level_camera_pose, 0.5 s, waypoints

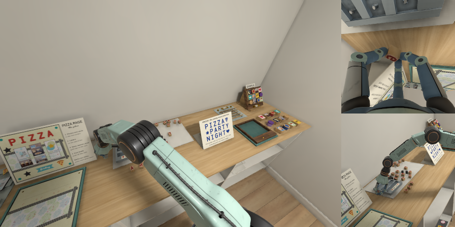R -444 676 426, -39 91 12, -30 0 -95, 20, tips 0 -34 146, 8 5 146, -8 5 146. Base. Camera 736, 0 62 79, 100 0 0
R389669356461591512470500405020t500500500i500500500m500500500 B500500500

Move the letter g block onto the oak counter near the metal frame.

R388677356461591512471499404005t500509497i498494497m502496499 B499500500
